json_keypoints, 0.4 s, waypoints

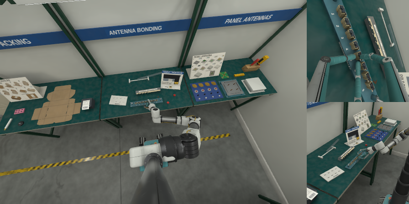R 551 -32 36, 72 17 -67, 53 -77 36, 14, tips 0 -14 199, 11 7 199, -12 7 199. Base. Camera 37 -16 1160, 41 -6 -91, -16 -99 0
{"arm": {"points": [464.4, -52.8, 116.5, 541.4, -18.9, 29.2, 559.6, -45.4, 41.8], "thumb": [0.0, -14.0, 199.2], "index": [11.3, 6.6, 199.4], "middle": [-11.8, 7.1, 199.3]}, "base": [0.0, 0.0, 0.000]}

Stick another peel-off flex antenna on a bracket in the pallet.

{"arm": {"points": [458.9, -55.1, 130.6, 537.4, -21.1, 44.6, 555.6, -47.9, 57.7], "thumb": [0.0, -14.3, 199.3], "index": [11.3, 7.0, 199.5], "middle": [-11.2, 6.4, 199.7]}, "base": [0.1, -0.3, 0.000]}
